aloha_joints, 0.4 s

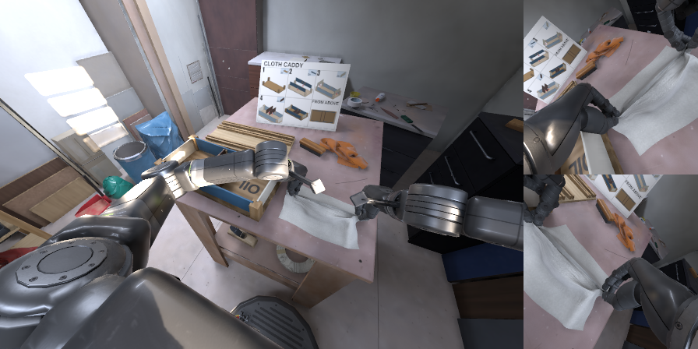R joints 107 41 -114 125 52 -62 83, 436 -104 67, 0 0 -100, 97 25 0, 0, tips 17 36 124, 24 51 125, 7 49 126, -10 43 56, -22 42 51. L joints 57 37 -58 125 39 -93 56, 433 99 66, 0 0 -100, -97 22 0, 0, tips 15 -38 125, 24 -48 125, 6 -50 125, -10 -43 56, -22 -42 51. Torso joints 300. Base. Head 26 45. Camera 83 35 511, 61 31 -73, 43 -90 -2
[1.001, 0.652, -1.016, 2.185, 0.682, -1.618, 0.985, 0.00, 0.015, -0.038, 0.125, 0.024, -0.048, 0.125, 0.006, -0.050, 0.125, -0.010, -0.043, 0.056, -0.022, -0.042, 0.051, 1.862, 0.720, -1.996, 2.177, 0.907, -1.075, 1.441, 0.00, 0.017, 0.036, 0.124, 0.024, 0.051, 0.125, 0.007, 0.049, 0.126, -0.010, 0.043, 0.056, -0.022, 0.042, 0.051, 0.300, 0.000, 0.000, 0.000, 0.448, 0.786]

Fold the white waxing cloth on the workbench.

[1.140, 0.646, -0.973, 2.363, 0.858, -1.827, 1.123, 0.00, 0.017, -0.058, 0.117, 0.021, -0.040, 0.121, 0.005, -0.044, 0.121, -0.010, -0.042, 0.056, -0.022, -0.041, 0.051, 2.029, 0.770, -1.934, 2.361, 1.079, -1.187, 1.476, 0.00, 0.017, 0.055, 0.117, 0.021, 0.042, 0.122, 0.006, 0.039, 0.120, -0.010, 0.043, 0.056, -0.022, 0.042, 0.051, 0.299, 0.000, 0.000, 0.000, 0.448, 0.786]
